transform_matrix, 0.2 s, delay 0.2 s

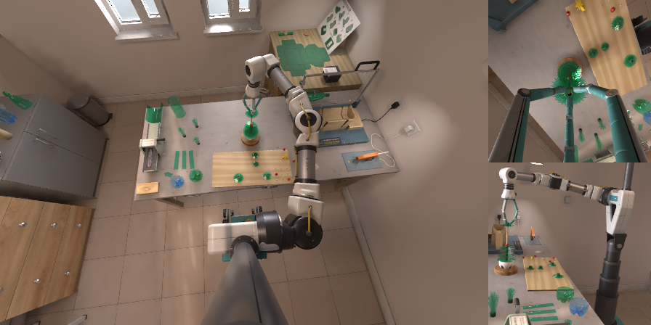R 712 -101 330, 0 0 -100, -53 85 0, 17, tips 0 -15 199, 13 8 199, -13 7 199. Base. Camera 46 -10 1153, 37 -2 -93, -7 -100 0
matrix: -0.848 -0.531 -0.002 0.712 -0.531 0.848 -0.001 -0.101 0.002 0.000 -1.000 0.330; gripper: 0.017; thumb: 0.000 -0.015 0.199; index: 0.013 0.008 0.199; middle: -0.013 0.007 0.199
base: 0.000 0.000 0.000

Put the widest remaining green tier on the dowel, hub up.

matrix: -0.848 -0.531 -0.002 0.712 -0.531 0.848 -0.002 -0.101 0.003 0.000 -1.000 0.276; gripper: 0.002; thumb: 0.000 -0.006 0.196; index: 0.000 0.003 0.194; middle: 0.001 0.001 0.194
